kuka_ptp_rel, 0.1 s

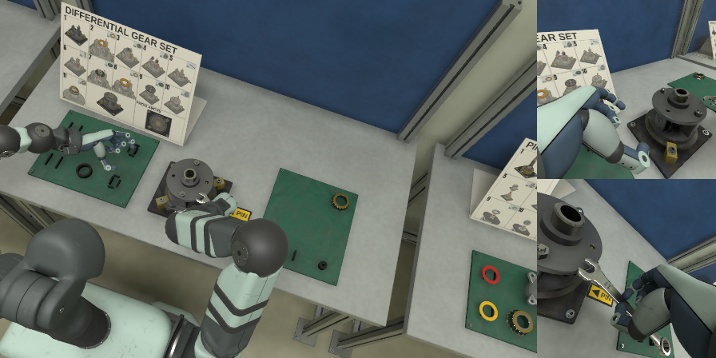R joints 149 8 50 135 58 2 44, 417 -107 1000, 3 3 -100, 94 -34 1, 2, tips 14 28 91, 15 49 92, 6 37 57, -8 35 50. L joints 132 75 52 123 28 -13 -25, 455 166 1044, -13 -74 -67, -98 18 0, 39, tips 12 -4 97, 13 -75 98, 6 -36 62, -8 -34 55. Torso joints 714. Base. Camera 33 -221 2039, 45 2 -89, 31 -94 13

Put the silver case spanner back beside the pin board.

R: PTP_REL {A1 1.10, A2 2.30, A3 -1.92, A4 0.22, A5 0.51, A6 -0.62, A7 -0.83}
R: GRIP(0.0)
L: GRIP(39.2)
